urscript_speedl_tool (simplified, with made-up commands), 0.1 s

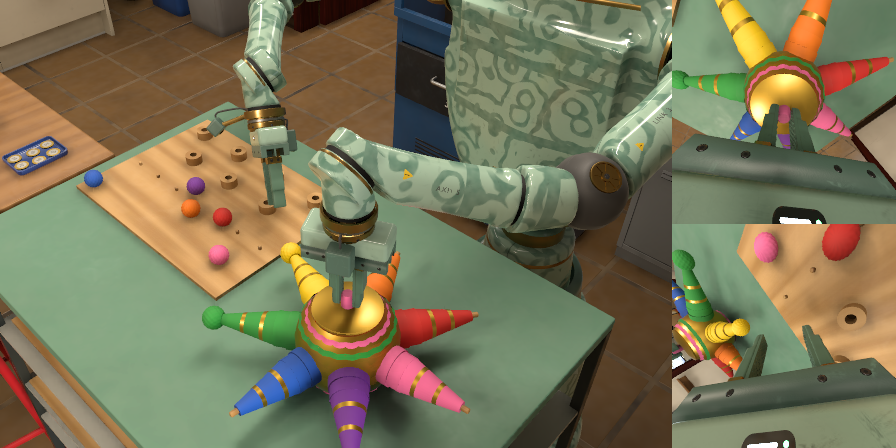R -113 758 942, 11 83 -54, -25 55 80, 50. L 5 687 651, -1 100 0, 95 1 -31, 16. Base. Camera 1700, -1 65 76, 100 2 0

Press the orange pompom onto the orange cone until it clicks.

right: speedl(in_tool([0.220, 0.088, -0.067, -0.24, -0.20, 1.54]), a=5)
right: rq_move(138)
left: speedl(in_tool([0.000, 0.000, 0.000, -0.01, -0.03, -0.81]), a=5)
left: rq_move(255)
set_base([0.000, 0.000, 0.00])
